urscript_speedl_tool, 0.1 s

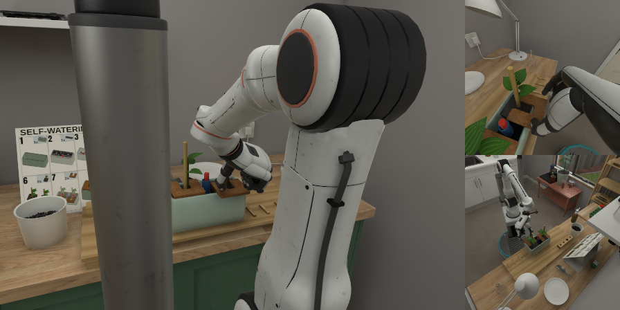R 38 398 821, -18 89 42, 92 0 39, 48, tips 21 18 174, 22 114 176, 9 62 105, -14 57 94, -31 55 84. Base. Camera 579, 2 35 94, 100 -5 0

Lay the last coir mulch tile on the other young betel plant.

speedl(in_tool([-0.022, -0.032, -0.002, -0.06, 0.26, 0.05]), a=5)
rq_move(127)
set_thumb([0.009, -0.028, -0.006])
set_index([0.002, 0.024, -0.001])
set_middle([0.000, 0.000, 0.000])
set_ring([0.000, 0.000, 0.000])
set_little([0.000, 0.000, 0.000])
set_base([0.000, 0.000, 0.00])
